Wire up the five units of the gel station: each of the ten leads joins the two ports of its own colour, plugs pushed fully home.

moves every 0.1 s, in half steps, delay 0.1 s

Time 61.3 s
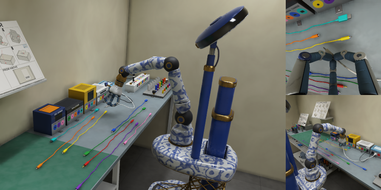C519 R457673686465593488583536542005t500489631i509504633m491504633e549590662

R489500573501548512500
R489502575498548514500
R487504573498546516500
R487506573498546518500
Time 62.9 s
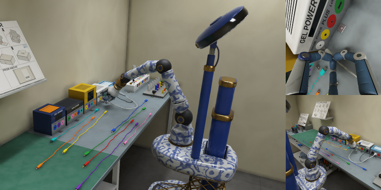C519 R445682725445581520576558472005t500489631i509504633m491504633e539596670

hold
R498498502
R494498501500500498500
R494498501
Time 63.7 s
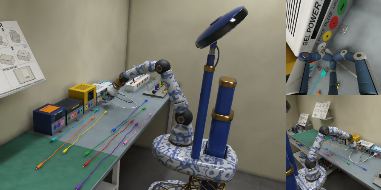C519 R443682726446582520577558472005t500489631i509504633m491504633e538597670

R492500503
hold
hold
hold
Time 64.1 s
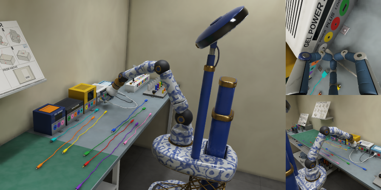C519 R442682726446582520577558472006t500488631i509505633m491505633e536598670

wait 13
R498500500
R502500498
R506500497
R510500497
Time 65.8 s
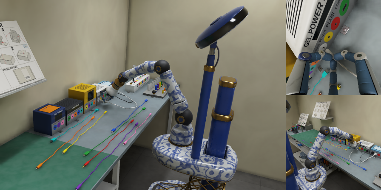C519 R442682726446582520577558472005t500488631i509504633m491505633e537598670

R510500497
R508500499
R504500498
hold
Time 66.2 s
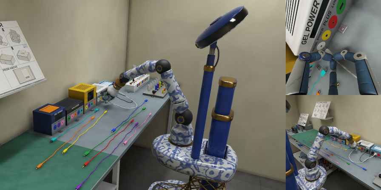C519 R444682726446582520577558472005t500488631i509504633m491505633e538597670

R500498500
hold
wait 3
R498500500502500502500
R496500500503500506500
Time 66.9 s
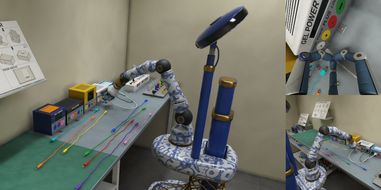C519 R444682726446581520577558472005t500488631i509504633m491505633e538597670

R496498500503500508500
R496498502503500508500
R494500501
R494500503
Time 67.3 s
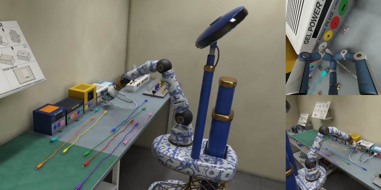C519 R443682726441578522573563473005t500488631i509504633m491505633e540596670

R492500503
R492500503
hold
hold
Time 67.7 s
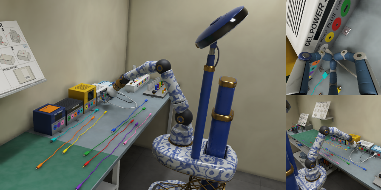C519 R442682726441578522573563473005t500488631i509504633m491505633e539597671

hold
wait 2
R494500501
R490500503
R487500505
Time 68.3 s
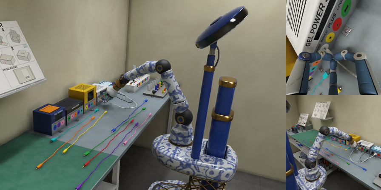C519 R441682726441578522573563473005t500488631i509504633m491505633e538597671

R487500505
R492500503
hold
hold
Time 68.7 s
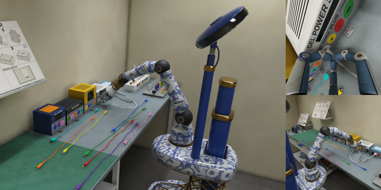C519 R440682727441578522573563473007t500488631i510506633m490506633e537598671

hold
hold
Ri495497497
hold
hold
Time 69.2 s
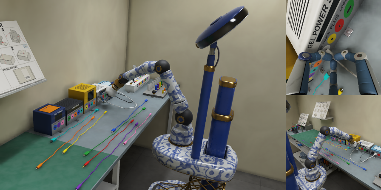C519 R440682727441578522573563473007t500488631i510506633m490506633e537598671

R489500505t500502499i493496495m507496495
R483500506t500508494i484491487m516491487
R479500508t500515488i476485475m524485475
R475500507t500515487i472483469m527483470e490512513
Rt500512491m528484471e493510511
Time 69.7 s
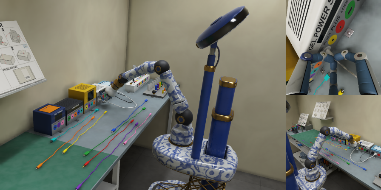C519 R439682727441578522573562473003t500494627i510506632m490506632e536599671

R481498508500500502500i472484471
hold
hold
hold
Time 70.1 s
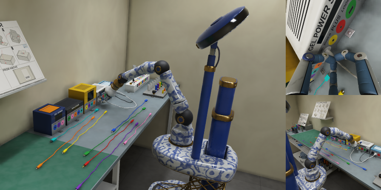C519 R438682727442578521574562473000t500498626i510506632m490506631e536599673

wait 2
R492498503t500507494i474485475m526485476
R500500500t500504496i480488484m520488484
R502500500t500502498i492496495m508496495
Rt500500499i500501500m500501500
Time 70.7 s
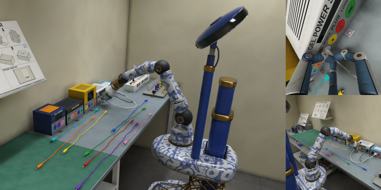C519 R439682727441578521573563473000t500496627i509504632m491504632e537599672

R498498500t500494502i503503500m497503500
Rt500492504
hold
Rt500495502i502502500m498501500
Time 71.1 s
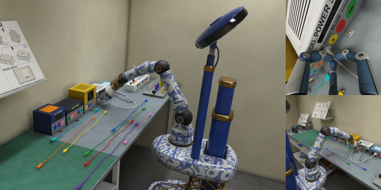C519 R439682727441578521573563473009t500489630i512506632m488507632e537599672

R504500500t500497501
R506500499t500496501i502501500m498501500
R508500497t500497501
R508496497t500497501i502501500m497502500
